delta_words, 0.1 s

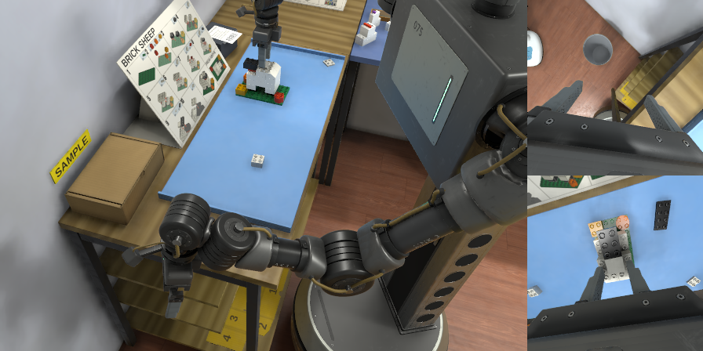R 28 789 1193, 0 100 0, 30 0 96, 40. L -162 815 430, -24 97 -5, -19 0 98, 110. Base. Camera 927, 2 75 67, 100 -3 0

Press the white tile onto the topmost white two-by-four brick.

R right 0 close 35 L right 0 B500500500
